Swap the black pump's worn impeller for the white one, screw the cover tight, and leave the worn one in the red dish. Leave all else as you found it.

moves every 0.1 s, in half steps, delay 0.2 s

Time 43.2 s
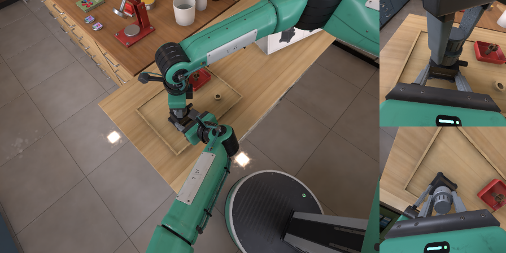C567 R488632324500600500509500600046e573565359 L489644321444558560573500569062e483589206

R501502499499604501500
R501500499499604501500
R501500499499606501500
R501500499499606501500
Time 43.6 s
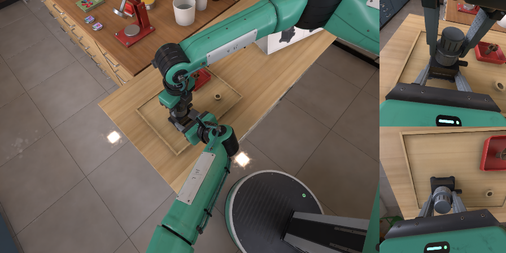C567 R488632324500600501577500564046e573565359 L489644321444558560573500569062e483589206

R501500499499604501500e499500499
R501500499499604501500
R501500499499604501500
R503500500499606501500
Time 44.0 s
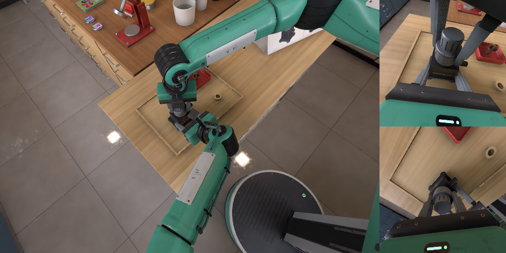C567 R488633324500600501600500498046e573565358 L489644321444558560573500569062e483589206

R503500500499606501500
R503500500499604501500
R501500499500604503500
R501500499500604503500
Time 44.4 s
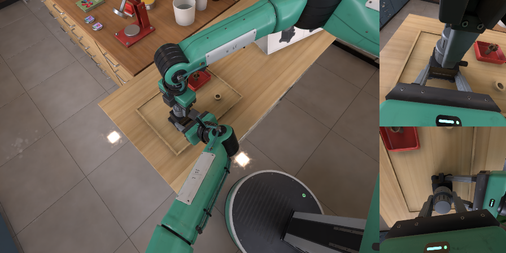C567 R488633324501600500560500420046e573565359 L489644321444558559573500569062e483589206

R503500500499604501500e499498499
R503500500499606501500
R503500497500606500500
R503500497500606500500
